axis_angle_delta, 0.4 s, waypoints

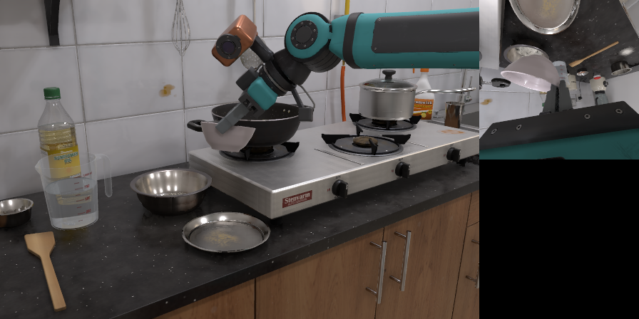R 722 300 1096, 57 47 -68, -70 70 -11, 3. Camera 9 761 1300, 78 -54 -31, -57 -82 0

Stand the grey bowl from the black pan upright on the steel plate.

position: -2.1 2.1 -13.1; rotation: -0.86 -0.48 0.19 16.0; gripper: 0.0
